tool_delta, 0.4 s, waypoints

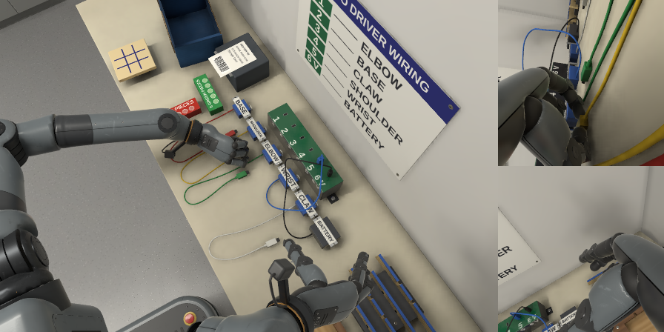R 83 623 109, 1 68 74, 95 23 -22, 96, tips 17 -13 122, 29 106 124, 6 107 125, -18 107 121. L -74 944 446, 63 71 33, -65 25 72, 1, tips 17 -34 106, 25 -59 108, 6 -44 67, -13 -40 59. Camera 949, -6 92 39, 100 6 0

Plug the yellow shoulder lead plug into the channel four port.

R501500501500500500500 L474490472495515476499t504481491i499517489m500499496r500499498
